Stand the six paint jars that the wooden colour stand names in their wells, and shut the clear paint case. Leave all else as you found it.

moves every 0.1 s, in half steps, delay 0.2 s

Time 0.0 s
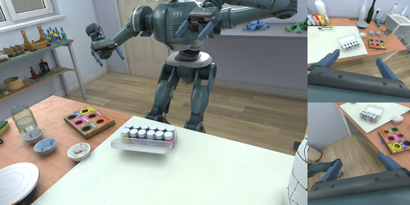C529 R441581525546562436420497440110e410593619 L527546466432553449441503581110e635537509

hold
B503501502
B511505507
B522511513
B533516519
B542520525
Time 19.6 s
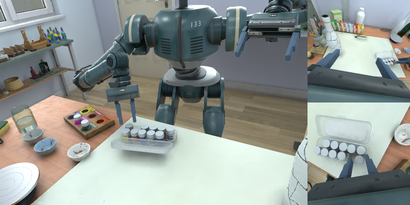C529 R466605421505591458401500489036e413589490 L564546396450553432421503561110e656537468

R500520500
R500522500
R500514500
hold
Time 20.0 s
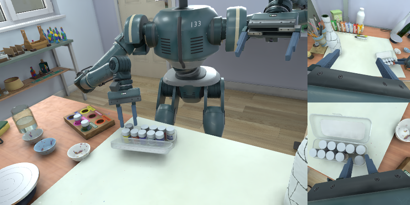C529 R466609421503591458400500493036e414590490 L564546396449553432421503561110e656537468

hold
R500500500500500500488
hold
hold
hold
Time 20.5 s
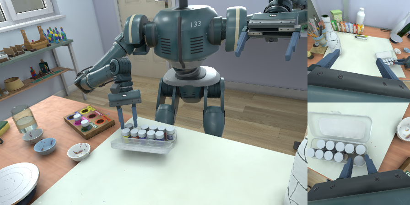C529 R466610421503591458400500493031e414591491 L564546396450553432421503561110e656537468

R500500500500500500495
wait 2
R500480500
R499456498
R499432498e497466470
R493424504e484444476
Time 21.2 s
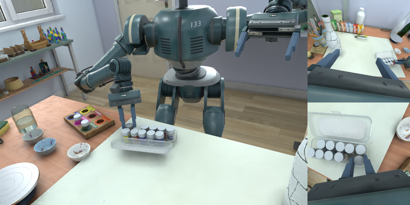C529 R466609421503591458400500493027e414590491 L564546396450553432421503561110e656537468

R471436521e463432509
R447456539500502500500e451438546
R430480550
R419496558502502499500
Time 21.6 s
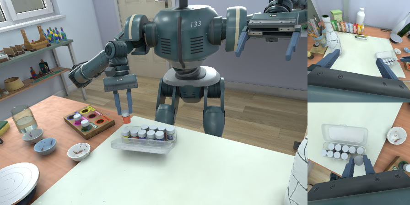C529 R464595423503590458400500493027e410580488 L564546396450553432421503561110e656537468

R415504563502502499500
R417506563500502500500
R423514557500502500500
R435524547
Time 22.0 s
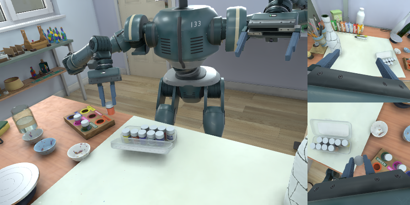C529 R445592437503591458400501495027e398569517 L564546396449553432421502561110e656538468

R455540532
R475550520500502500500
R490548507
R499536502
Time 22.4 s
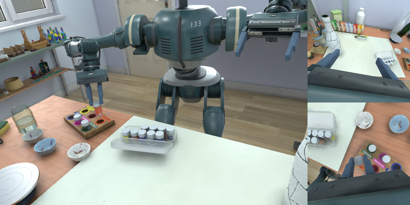C529 R434597445502591458400500496027e396559533 L564546396449553432421502561110e656538468

R500520500
hold
hold
hold
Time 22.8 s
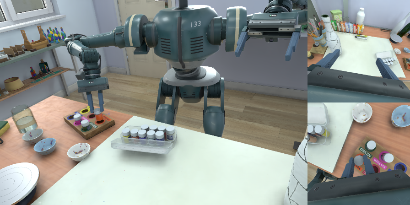C529 R433605446502591458400500496027e397558536 L564546396449553432421503561110e656537468

hold
R500508500
R498514501
R499518502501500502500
R498518501
R500518500
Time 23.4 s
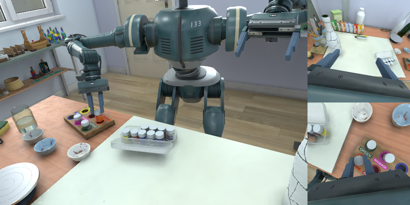C529 R432607446502591458400500496027e397558536 L564546396450553432421503561110e656537468

R500516500500500500513
hold
hold
hold
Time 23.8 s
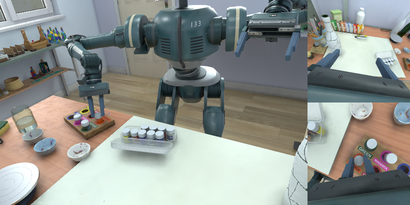C529 R432611446501591458400500496033e397559536 L564546396450553432421503561110e656537468

R500500500
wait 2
R500480500
R501460498
R511440488500492500500
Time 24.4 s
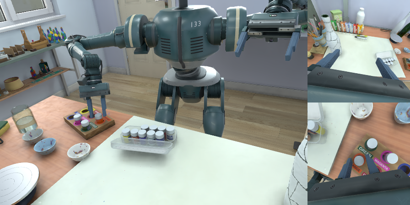C529 R432611446501591458400500496040e397559536 L564546396450553432421503561110e656537468

R524434476500484500496
R535454464500474500500
R545482455500468500500
R550498451500466500500
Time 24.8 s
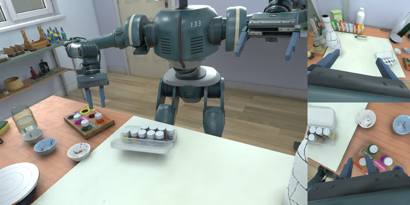C529 R436598443504591458401499489036e397561532 L564546396450553432421503561110e656537468

R550500451500466500500
R550500451500466500500
R548500452500466500500
R548500452500466500500
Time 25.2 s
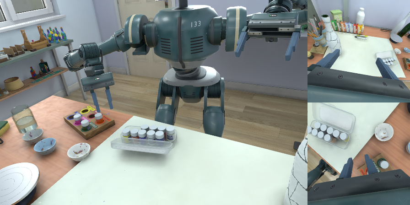C529 R446597433515591461407500464036e399573515 L564546396450553432421503561110e656537468

R548500452500466500500
R550500451499466498500
R547502455499466498500
R539516463500472500500
